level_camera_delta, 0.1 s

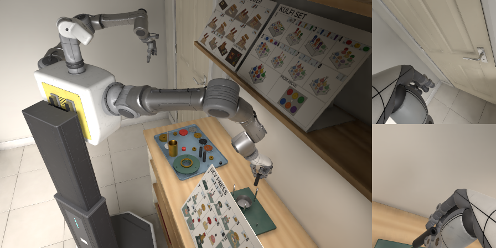R 342 886 817, -1 100 0, 100 1 1, 9, tips 16 37 134, 26 63 136, 7 62 136, -12 46 60. L -206 595 1514, 0 100 0, -16 0 -99, 104, tips 9 10 133, 25 -112 135, 6 -113 135, -11 -113 131. Base. Camera 1083, 0 59 81, 100 -1 0

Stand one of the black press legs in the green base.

R509498491501498499491t500513496i499492498m500495497r500500500 L500500501 B500500500
